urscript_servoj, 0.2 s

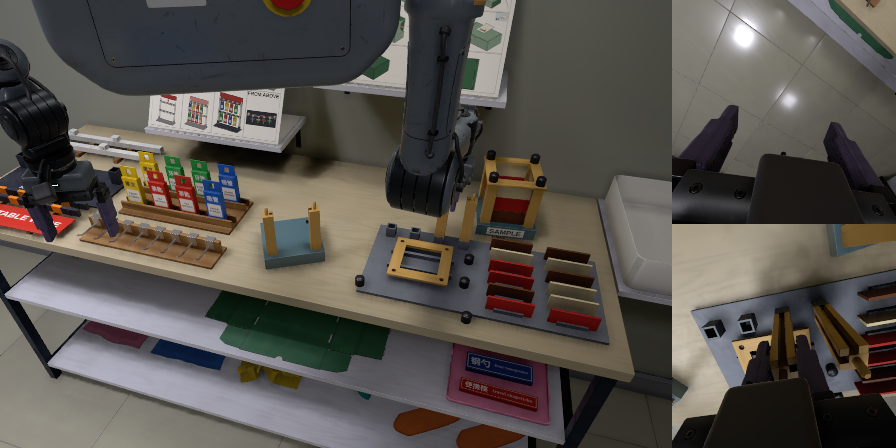R joints -8 -4 29 94 -6 -84 1, 330 -403 913, 0 0 -100, -41 -91 0, 27. L joints 47 83 -104 139 -49 -43 130, 150 320 1050, 0 0 -100, 0 -100 0, 94. Torso joints 686. Base. Camera -544 -45 1555, 79 -9 -61, -12 -99 -1
servoj([-0.1483, -0.0771, 0.5104, 1.6363, -0.1065, -1.4701, 0.0179]) # right
rq_move(182) # right
servoj([0.8231, 1.4407, -1.8118, 2.4236, -0.8549, -0.7517, 2.2735]) # left
rq_move(0) # left
set_torso([0.686])
set_base([0.000, 0.000, 0.0000])

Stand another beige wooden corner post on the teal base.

servoj([-0.1500, -0.0643, 0.5367, 1.6508, -0.3058, -1.4879, 0.1919]) # right
rq_move(254) # right
servoj([0.8235, 1.4424, -1.8115, 2.4233, -0.8548, -0.7507, 2.2720]) # left
set_base([0.000, 0.000, -0.0001])
